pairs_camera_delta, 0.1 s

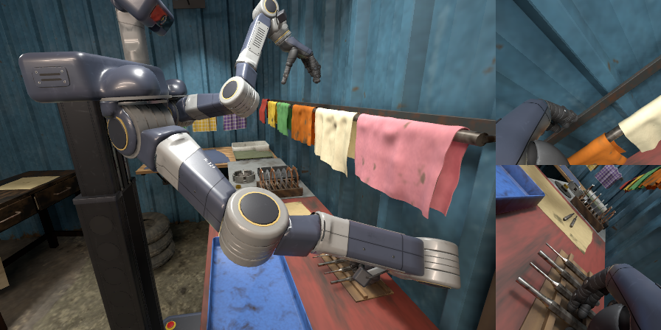R 286 273 590, 13 83 55, -22 -52 83, 17, tips 15 32 124, 24 63 125, 6 64 125, -10 40 66, -21 39 59. L 180 -289 805, 5 96 29, -99 8 -9, 96, tips 15 12 123, 21 -106 124, 4 -106 125, -13 -107 122, -28 -104 102. Base. Camera 1290, -5 -96 -29

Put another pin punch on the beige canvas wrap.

R: position x=+0 y=+4 z=+1 rotation rx=-0.3 ry=+0.1 rz=+0.1 grip=+1 thumb thumb_x=+0 thumb_y=-2 thumb_z=+0 index index_x=+0 index_y=+0 index_z=+0 middle middle_x=+0 middle_y=+0 middle_z=+0 ring ring_x=+0 ring_y=+0 ring_z=-1 little little_x=+1 little_y=+0 little_z=+1 | L: position x=+1 y=+1 z=+0 rotation rx=+0.0 ry=+0.0 rz=+0.1 | base forward=+0 left=+0 turn_left=+0.0
